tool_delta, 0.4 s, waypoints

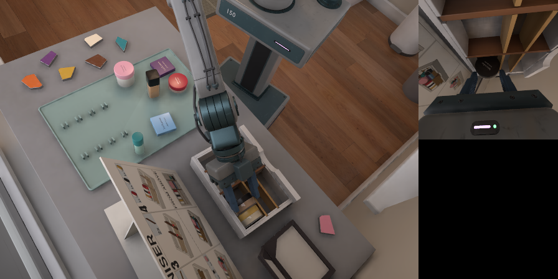R 174 647 187, 39 71 -58, 83 1 56, 50. Camera 721, 13 88 46, 99 -14 0

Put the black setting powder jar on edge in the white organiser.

R504500505500500500490
